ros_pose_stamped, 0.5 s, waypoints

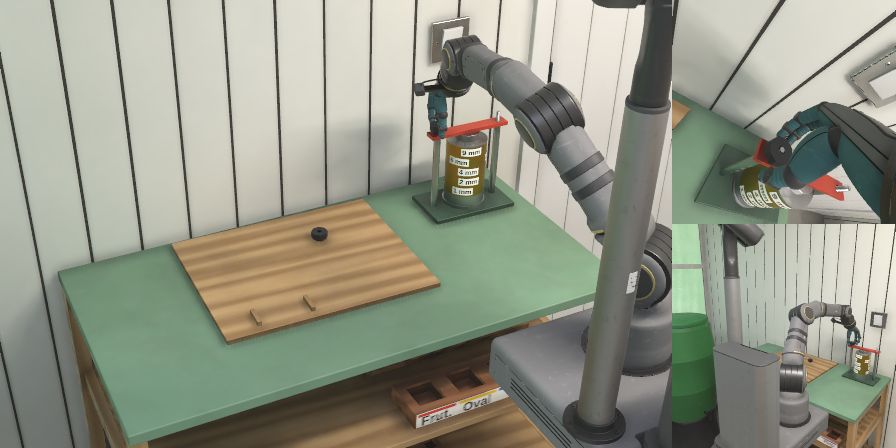R 636 27 191, -2 1 -100, 96 -28 -2, 41, tips 12 12 105, 18 65 106, 3 66 105. Base. Camera -918 964 1096, 77 -36 -53, -42 -91 -1
pose: {position: {x: 0.6357, y: 0.0272, z: 0.1912}, orientation: {x: -0.801, y: -0.598, z: 0.007, w: 0.009}}
gripper: {position: 0.0407}
thumb: {thumb_x: 0.0121, thumb_y: 0.0122, thumb_z: 0.1045}
index: {index_x: 0.0178, index_y: 0.0653, index_z: 0.1055}
middle: {middle_x: 0.0033, middle_y: 0.0657, middle_z: 0.1051}
base: {forward: 0.0000, left: 0.0000, turn_left: 0.000}

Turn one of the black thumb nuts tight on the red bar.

pose: {position: {x: 0.6367, y: 0.0288, z: 0.1948}, orientation: {x: -0.326, y: -0.945, z: -0.003, w: 0.002}}
gripper: {position: 0.0411}
thumb: {thumb_x: 0.0124, thumb_y: 0.0123, thumb_z: 0.1045}
index: {index_x: 0.0178, index_y: 0.0658, index_z: 0.1055}
middle: {middle_x: 0.0034, middle_y: 0.0662, middle_z: 0.1051}
